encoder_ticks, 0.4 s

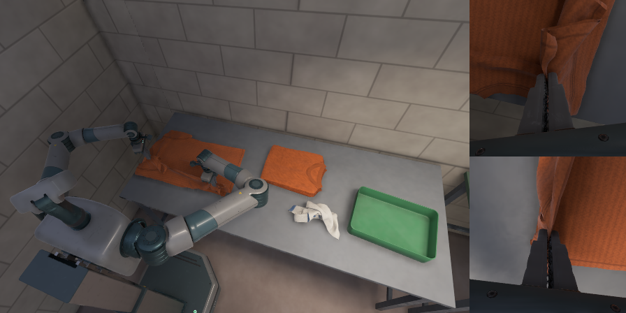R joints 76 42 -94 111 -105 81 -20, 544 -201 94, 0 0 -100, 100 0 0, 3. L joints 79 46 -92 103 80 -83 -9, 594 263 122, 0 1 -100, -92 -38 -1, 3. Torso joints 782. Base. Camera -38 -661 1342, 52 27 -81, 33 -94 -10
2915,2527,977,3311,858,2974,1825,3,2946,2572,1004,3222,2954,1108,1940,3,782,0,0,2048

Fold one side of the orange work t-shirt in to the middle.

2886,2521,966,3291,829,2950,1819,0,2910,2535,1006,3131,2929,1139,2016,2,782,0,0,2048
